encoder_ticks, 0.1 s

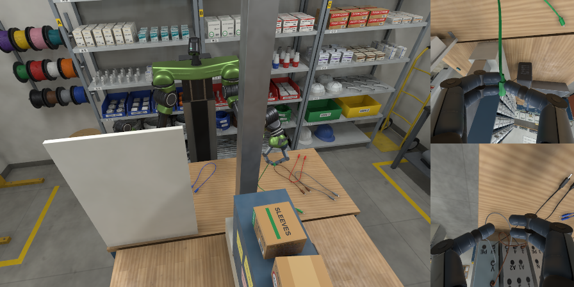R joints 49 18 136 7 -106 -142, 433 -501 154, 47 17 -87, -34 94 0, 22, tips 0 -20 130, 12 18 131, -12 19 131. L joints 7 57 96 -20 -111 -113, 738 290 318, 50 -28 -82, 29 95 -15, 5, tips 0 11 127, 12 -10 130, -12 -11 130. Torso joints 538. Base. Camera 1507 -76 1113, -77 9 -63, 14 99 -3
2602,2253,3601,2132,841,428,22,0,-20,130,12,18,131,-12,19,131,2130,2693,3138,1823,787,760,5,0,11,127,12,-10,130,-12,-11,130,538,0,0,2048

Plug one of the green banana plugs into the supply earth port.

2602,2253,3601,2132,842,428,22,0,-21,130,12,18,131,-12,19,131,2085,2644,3305,1858,793,816,0,0,2,122,12,-3,126,-12,-2,126,538,0,0,2048
